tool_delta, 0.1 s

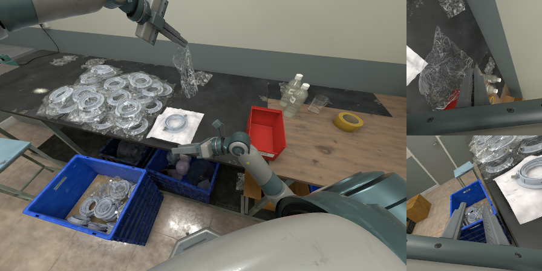R -106 505 347, -90 40 19, 40 55 73, 36. L -79 198 637, 58 62 53, 46 -79 42, 2. Camera 1505, 0 77 64, 100 0 0

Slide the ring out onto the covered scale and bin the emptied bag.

R444487536493480497500 L439528527499491507498
